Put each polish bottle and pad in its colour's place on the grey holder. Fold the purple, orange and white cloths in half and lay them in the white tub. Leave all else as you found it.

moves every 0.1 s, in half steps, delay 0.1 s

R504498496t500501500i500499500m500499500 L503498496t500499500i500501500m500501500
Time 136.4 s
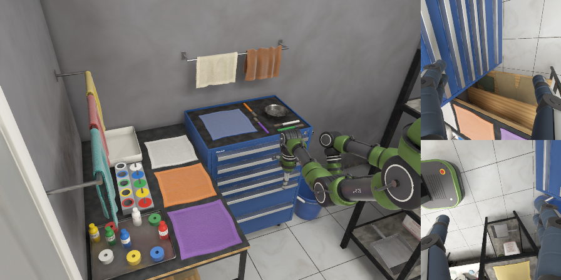C536 R635752505500600500480500598126t500425646i512574647m488574647e680671455 L583749528490588547518548414126t500575645i512426647m488426647e604686432

R507498501503500501500 L502496495502498499500
R513498512506502504500 L502494490503494496500
R521500523511504508500t500502501i500498501m500498501 L504490485504488496500t500497501i500502501m500502501
R529502535517506512500t500508503i500494502m500494502 L504486478505484493500t500493503i500506502m500506502
R538502548523506515500t500503501i500498501m500498501 L505482470508478489500t500497501i500502501m500502501
R548502559529508517500t500513504i500490503m500490503 L506480463511474486500t500488504i500509503m500509503
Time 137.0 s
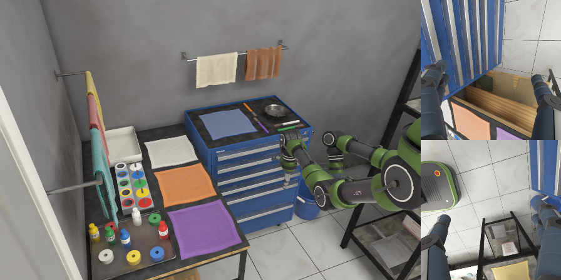C536 R637753509497600505481495598126t500428647i512571648m488571648e683675453 L583748527490587548524549416126t500572646i512429647m488429647e604689429

R557500568531508518500t500499498i500500499m500500499 L506478459512468483500t500500498i500501499m500501499
R564496573536510518500t500499498i500500498m500500498 L506476454513464482500t500500498
R571490574539510519500t500496496i500502497m500502497 L506474454515462481500i500499498m500499498
R576484571540510518500t500501498i500499498m500499498 L506474454515462481500t500499499i500501499m500501499
R580478565539510516500t500503499i500497499m500497499 L506472454514464479500t500497499i500503499m500503499
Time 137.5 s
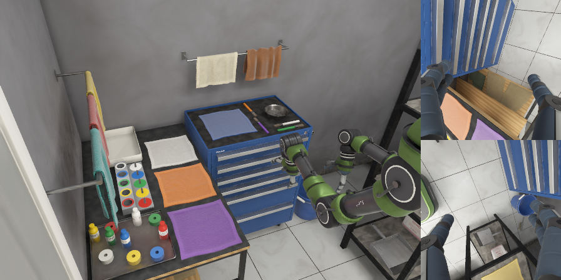C536 R648753524485595528490470595118t500432646i512567647m488567647e695686448 L584743519488584553548552429118t500568646i512433647m488433647e604697418

R583472559540508513500t500505500i500495500m500495500 L505472453514464479500t500496499i500503499m500503499
R586466546538508510500t500505500i500495500m500495500 L505474453514464479500t500496500i500504500m500504500
R590464533535508507500t500505500i500494500m500494500 L505474453513462482500t500495500i500505500m500505500
R593460520531508504500t500505500i500495500m500495500 L506474454513462482500t500494500i500505500m500505500
R598458511529508503500i500498500m500498500 L506474454515462481500i500504500m500504500
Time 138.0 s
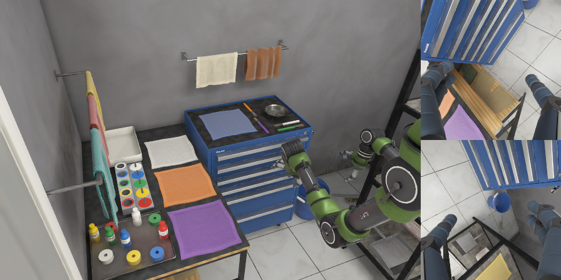C536 R665747537479582554499445584106t500438645i512561646m488561646e707696440 L585738509485580558572549450108t500563646i512438647m488438647e606704405

R597456502528508502500t500512501i500491501m500491501 L508474453515464481500t500495500i500505500m500505500
R597454493527506500500t500504500i500495500m500495500 L505474453514464479500t500495500i500505500m500505500
R595452484524506499500t500505500i500495500m500495500 L505474453514462479500t500495500i500505500m500505500
R592452478523506497500t500503500i500498500m500498500 L505474453515462481500t500495500i500505500m500505500
R591450472522508495500t500514500i500490501m500490501 L506474454515462481500t500495500i500505500m500505500
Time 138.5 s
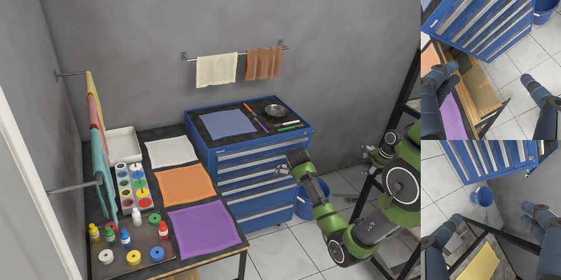C536 R686737538481569570504430571089t500447646i512553647m488553647e716703429 L586732500480577561588541477093t500555645i512445647m488445647e609708392

R589448468522508495500t500503500i500496500m500496500 L506474454515464481500t500495500i500505500m500505500
R587446463522508495500t500502500i500496500m500496500 L506474454515462481500t500495500i500505500m500505500
R583444460521506494500t500502499i500499499m500499499 L505476453515462481500t500496500i500505500m500505500
R579444456521508494500t500511499i500493500m500493500 L505474453513462482500t500495500i500505500m500505500
R577442452519508493500t500503500i500498500m500498500 L505474453513464482500t500499500i500501500m500501500
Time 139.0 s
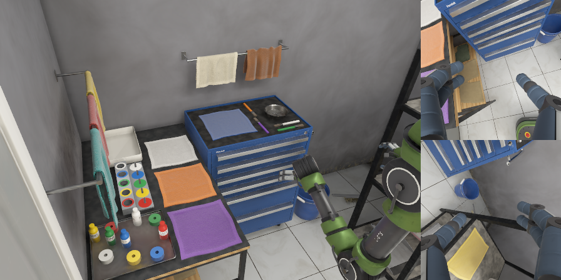C536 R704726531487558581505419559077t500453646i512547647m488547647e722708416 L587727491473573562595529507079t500548645i512452647m488452647e613711378

R572440448519508493500t500511499i500489500m500489500 L506474454515464481500t500489499i500508500m500508500
R571440446519508493500t500499500i500499500m500499500 L506476454515462481500t500496500i500504500m500504500
R566440444519508493500t500501500i500499500m500499500 L504476455515462481500t500495500i500505500m500505500
R561440443518508491500i500499500m500499500 L505474457513464482500t500496500i500503500m500503500
R552444447516506492500 L504476460512468483500t500487498i500510499m500510499
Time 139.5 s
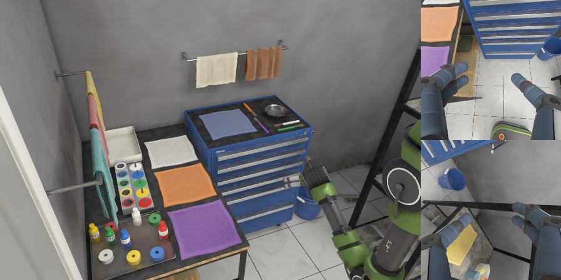C536 R720714521494547588503412547062t500461645i512541647m488541647e725710403 L588722481466572561593514535065t500541645i512458647m488458647e618711365

R545452452513506494500i500499500m500499500 L503480467511472486500t500497500i500504500m500504500
R535462462511504495500t500502500i500499500m500499500 L502484472510478488500t500496500i500504500m500504500
R528472470507504496500t500500501i500498500m500498500 L503488479507484492500t500505501i500500501m500500501
R517482480505504497500t500500501 L502492486504490496500
R510490488t500499500
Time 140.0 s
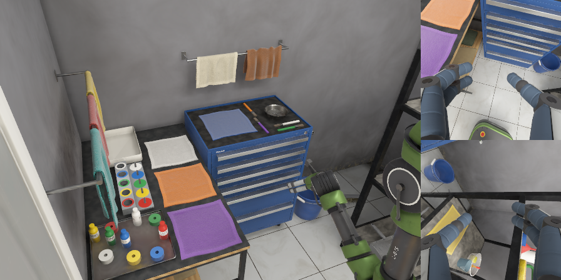C536 R729704512499538592501408538061t500462645i512539647m488539647e725711394 L588718474462571559585501553053t500534645i512464647m488464647e621710356

hold
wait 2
L501498497
hold
R500498496 L502496495
hold
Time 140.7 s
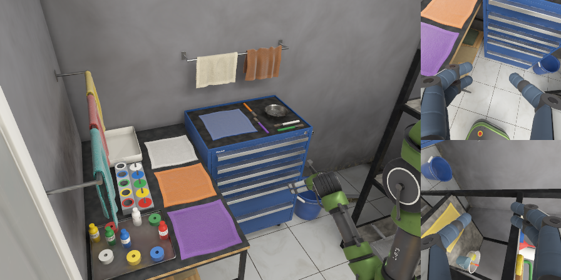C536 R730703511501537593501407537060t500461646i512538647m488538647e725711392 L589718474461571559583500555056t500537645i512464647m488464647e622710355

R500498496
hold
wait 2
B502500500
B508501500
B516503500
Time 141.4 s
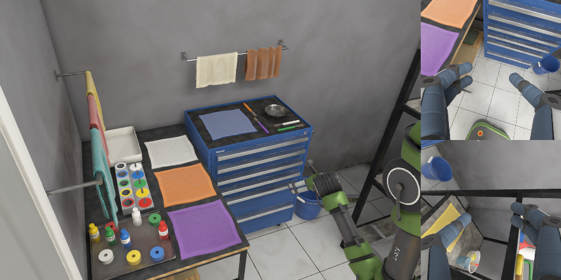C536 R730703511501537593501407537060t500461646i512538647m488538647e725711392 L589717474461571559583500555056t500537645i512464647m488464647e622710355

B525504500
B532505500
B540507500
B546508500
B552509500
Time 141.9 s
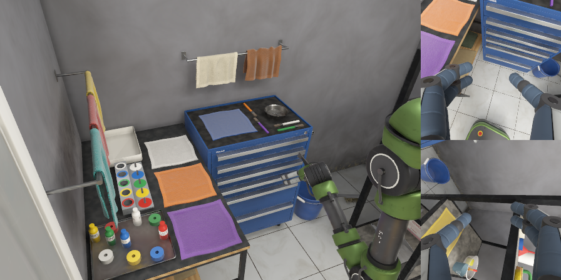C536 R725703525501537593501407537060t500461646i512538647m488538647e720711405 L583717488461571559583500555056t500537645i512464647m488464647e617710368

B556509500
B560510500
B563510500
B565510500
B565510500
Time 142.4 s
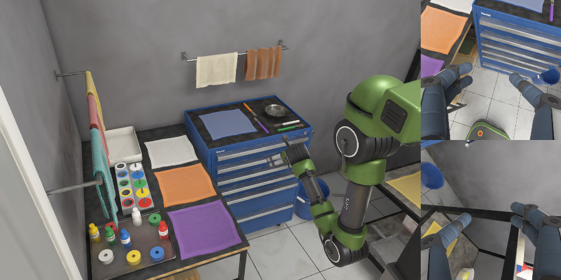C536 R714703554501537593501407537060t500461646i512538647m488538647e709711433 L572717517461571559583500555056t500537645i512464647m488464647e606710395

B564511501
B562511501
B560510500
B556509500
B551508500
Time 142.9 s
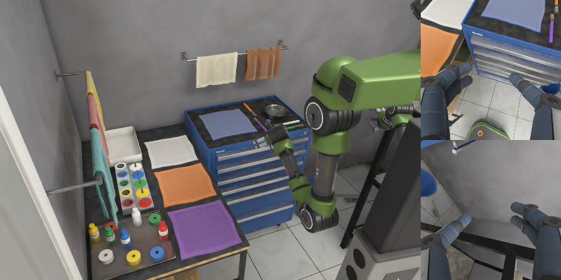C536 R701703585501538593501407538060t500461646i512538647m488538647e697711463 L560717547461571559583500555056t500537645i512464647m488464647e594710426

B545507500
B538506500
B531505500
B523504500
B515503500
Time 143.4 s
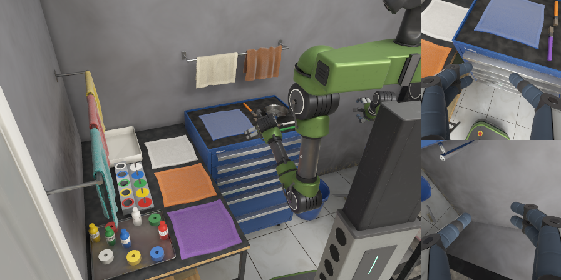C536 R694703604501538593501407538060t500461646i512538647m488538647e689711484 L553717567461571559583500555056t500537645i512464647m488464647e586710446

B507501500
B503500504
B503498511
B506497520
B510495528
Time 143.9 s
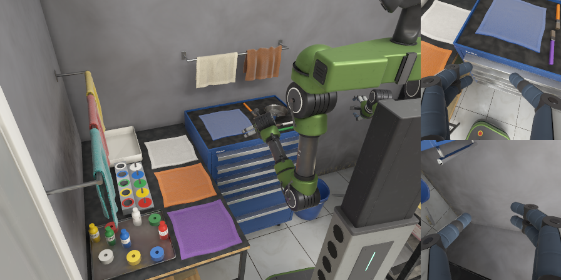C536 R691702607499537593500407537060t500461646i512538647m488538647e687711489 L550717567460571558582500557056t500537645i512464647m488464647e585710450

B513495536
B516493545
B518492552
B520491559
B522491565
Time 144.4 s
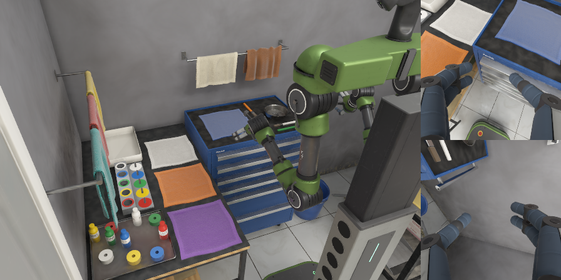C536 R668703623485538591494407537060t500461646i512538647m488538647e684711503 L535717562451571551573500569056t500537645i512464647m488464647e588710451

B524491572
B526490576
B528489580
B529488583
B530489586
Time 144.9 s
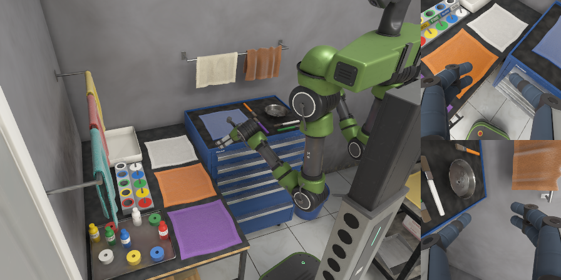C536 R625703639461537584485407534060t500461646i512538647m488538647e672711527 L513717545440571537552500585056t500537645i512464647m488464647e593710452

B530489588
B530488588
B530488587
B530488586
B529489584
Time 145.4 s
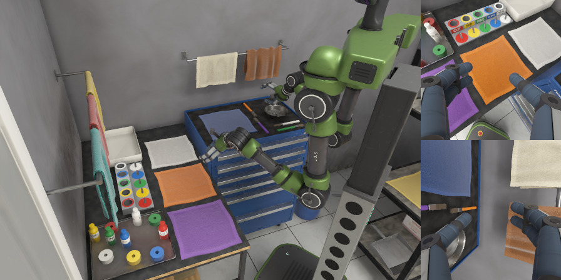C536 R572703643437538568475407528060t500461646i512538647m488538647e651711551 L494717519431571516523500597056t500537645i512464647m488464647e598710455

B528489581
B527490577
B525490572
B522491566
B520491560
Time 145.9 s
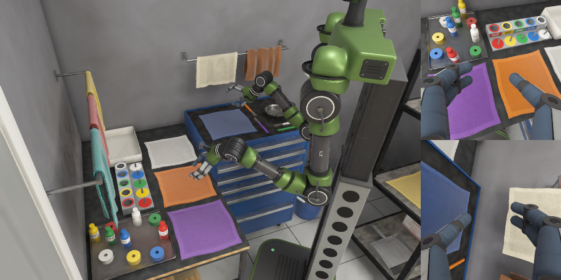C536 R524703632421538548468407520060t500461646i512538647m488538647e625711565 L483717492430571497496500600056t500537645i512464647m488464647e602710458

B518492554
B516493546
B513495538
B510496530
B507497522
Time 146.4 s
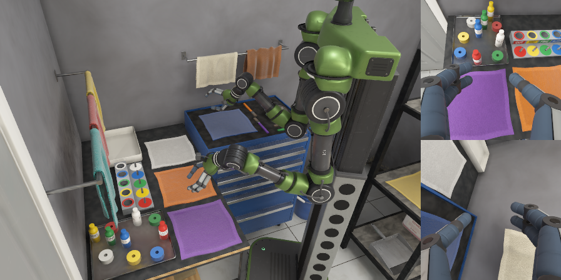C536 R498703619414538534465407514060t500461646i512538647m488538647e607711571 L481717474431571485479500598056t500537645i512464647m488464647e604710462

B504498512
hold
hold
hold
hold
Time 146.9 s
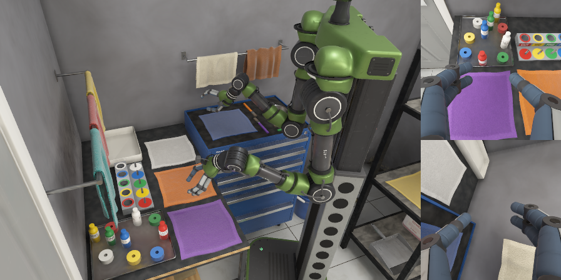C536 R494703616413537531465407513060t500461646i512538647m488538647e603711572 L482717471431571483476500597056t500537645i512464647m488464647e604710462

hold
hold
B506500500
B517501498
B531501497
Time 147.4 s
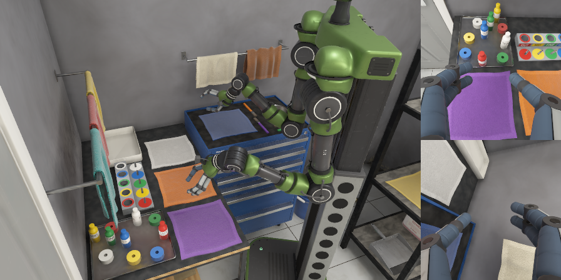C536 R493702616413537531465407513060t500461646i512538647m488538647e603711572 L481717471431571483476500597056t500537645i512464647m488464647e604710462

B543501496
B551501495
B553502495
B550501495
B542501496
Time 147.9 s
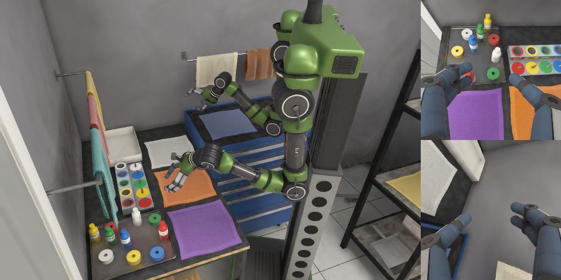C536 R470703621413538533465407514060t500461646i512538647m488538647e582711574 L455718476431571484477500597056t500537645i512464647m488464647e581710465

B531501497
B516501498
hold
hold
hold
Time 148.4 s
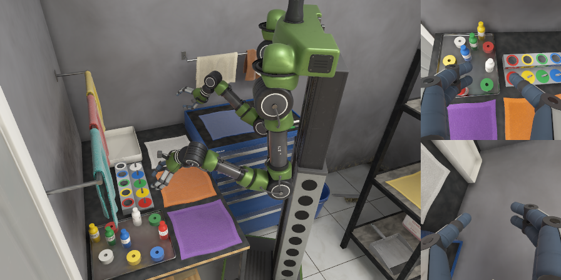C536 R461703623414538534465407514060t500461646i512538647m488538647e570711576 L445717478431571484478500598056t500537645i512464647m488464647e569709467

hold
hold
hold
hold
hold
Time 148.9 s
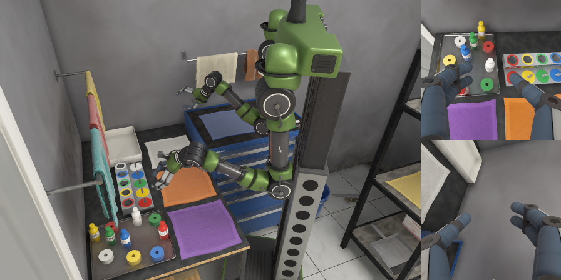C536 R460703623414538534465407514060t500461646i512538647m488538647e569711576 L445718478431571484478500598056t500537645i512464647m488464647e568710466

hold
hold
hold
hold
R500502500 L500502500
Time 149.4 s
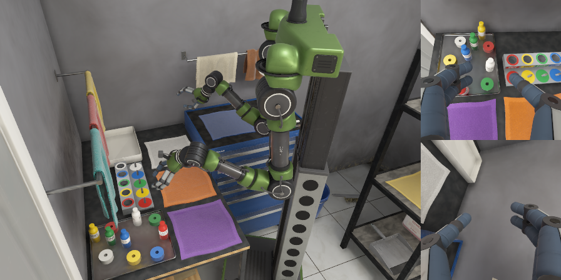C536 R461703623414537534465407514060t500461646i512538647m488538647e570711576 L446717478431571484478500598056t500537645i512464647m488464647e568710466

R502510499e500510500 L502510499e500510500
R504526500e500528500 L504526500e500528500
R504544500e502544499 L504544500e502544499
R504558498e505552497 L504560498e504552500
R502562499e505554497 L502562499e504552500
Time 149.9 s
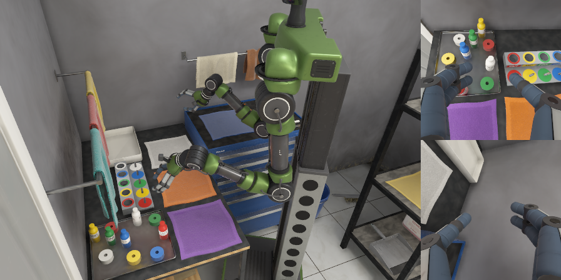C536 R461708623414537534465407514060t500461646i512538647m488538647e570714576 L446722478431571484478500598056t500537645i512464647m488464647e568713466

R502558499e504554498 L502558499e503552501
R502552499e500554500 L502554499e500554500
R502548499e496554502 L502548499e498554501
R502536499e493552504 L502536499e494552501
L502520499
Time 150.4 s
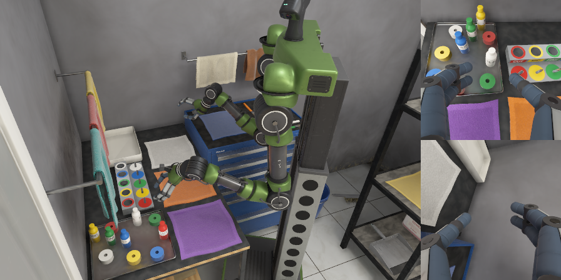C536 R461720623414538534465407514060t500461646i512538647m488538647e570726576 L445735478431571484478500598056t500537645i512464647m488464647e569724466

hold
hold
hold
hold
L497506499
L489514496500502500500
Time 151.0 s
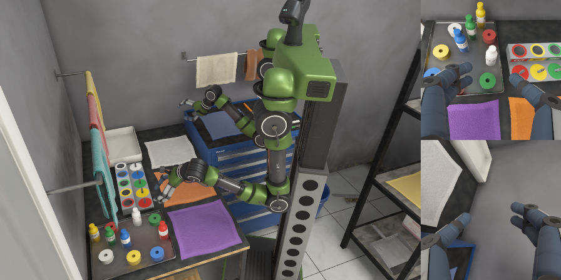C536 R461722623414537534465407514060t500461646i512538647m488538647e570730576 L445736478431571484478500598056t500537645i512464647m488464647e568728467

L479526495500504500500
L471536492500506500500
L463546489500508500500
L457554486500508500500
L453560486501506502500
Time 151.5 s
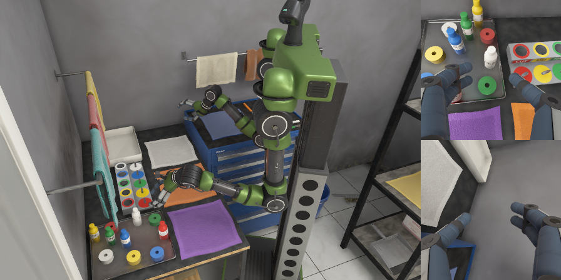C536 R461722623414538534465407514060t500461646i512538647m488538647e569730576 L440743477431571487482500598056t500537645i512464647m488464647e565729467

L452560489501504502500
L455556491
L461548493500502500500
L470538495
L479526495
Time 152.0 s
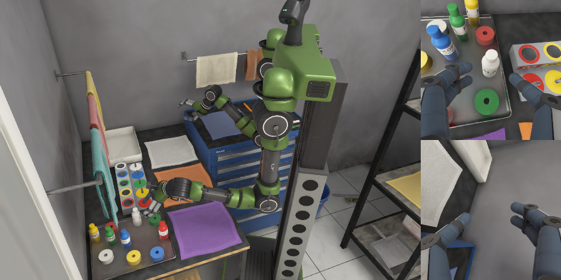C536 R461722623414538534465407514060t500461646i512538647m488538647e570730576 L430755475430571489484500599056t500537645i512464647m488464647e557730467

L489514496
L496506497
hold
hold
hold
L493508499t500499500i500501499m500501499
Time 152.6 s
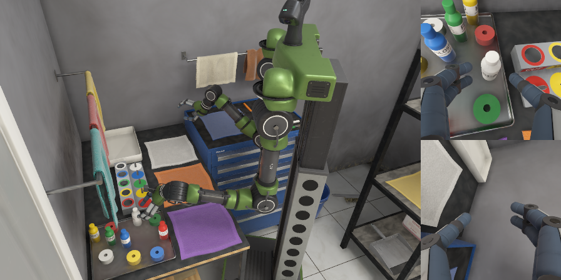C536 R461722623414537534465407514060t500461646i512538647m488538647e570730576 L428758474430571489485500599056t500537645i512464647m488464647e555730467

L486516498t500499500
L476524496t500496499i500504499m500504499
L473528496t500497500i500502500m500502500
L475526495t500496500i500503500m500503500
L480520496t500500501i500500501m500500501
